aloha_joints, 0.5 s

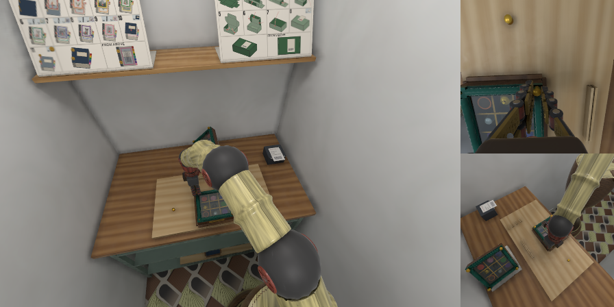R joints -40 44 23 69 0 44 -68, 567 451 91, 0 -1 -100, 95 30 -1, 13. Torso joints 338. Base. Camera 57 208 988, 67 8 -74, 12 -99 0
[-0.698, 0.769, 0.398, 1.202, 0.000, 0.774, -1.182, 0.10, 0.338, 0.000, 0.000, 0.000]

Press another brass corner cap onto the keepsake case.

[-0.698, 0.761, 0.398, 1.207, -0.003, 0.773, -1.179, 0.00, 0.338, 0.000, 0.000, 0.000]
